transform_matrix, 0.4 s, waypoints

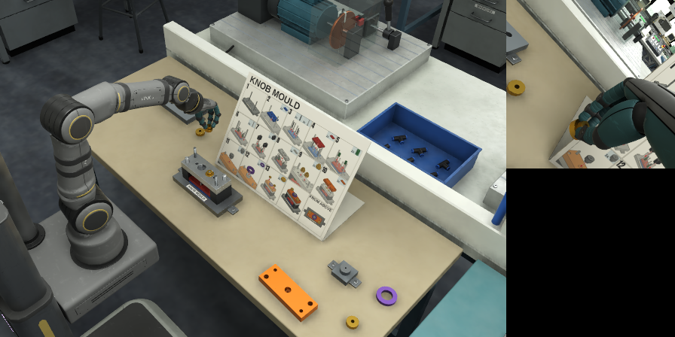R 488 48 137, 1 0 -100, 100 0 1, 8, tips 12 32 104, 18 52 107, 3 54 108. Base. Camera -245 -883 1151, 49 50 -71, 71 -70 0
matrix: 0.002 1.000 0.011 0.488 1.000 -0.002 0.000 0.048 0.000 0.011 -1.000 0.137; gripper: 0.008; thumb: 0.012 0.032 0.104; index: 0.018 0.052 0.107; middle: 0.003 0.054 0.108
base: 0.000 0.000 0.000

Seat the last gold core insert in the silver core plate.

matrix: 0.002 1.000 0.001 0.405 1.000 -0.002 0.000 -0.019 0.000 0.001 -1.000 0.141; gripper: 0.000; thumb: 0.013 0.038 0.103; index: 0.018 0.049 0.106; middle: 0.003 0.051 0.106
